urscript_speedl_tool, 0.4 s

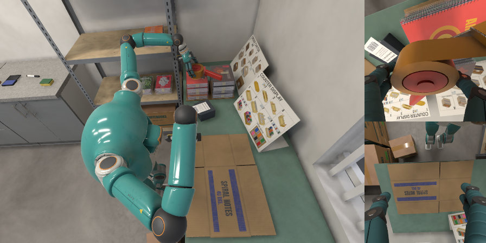R -26 661 364, 0 100 0, -1 0 100, 126, tips 0 -75 146, 12 74 147, -12 74 147. L 24 763 1067, 43 90 -7, 31 -7 95, 100, tips 0 59 147, 12 -59 147, -12 -57 147. Base. Camera 1015, -7 78 63, 100 9 0

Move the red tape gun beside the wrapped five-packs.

speedl(in_tool([0.000, 0.000, 0.000, 0.00, 0.00, 0.00]), a=5) # right
rq_move(0) # right
set_thumb([0.000, 0.000, 0.000]) # right
set_index([0.000, 0.000, 0.000]) # right
set_middle([0.000, 0.000, 0.000]) # right
speedl(in_tool([0.014, 0.103, 0.067, 0.01, -0.03, -0.07]), a=5) # left
rq_move(83) # left
set_thumb([0.000, 0.000, 0.000]) # left
set_index([0.000, 0.000, 0.000]) # left
set_middle([0.000, 0.000, 0.000]) # left
set_base([0.000, 0.000, 0.000])
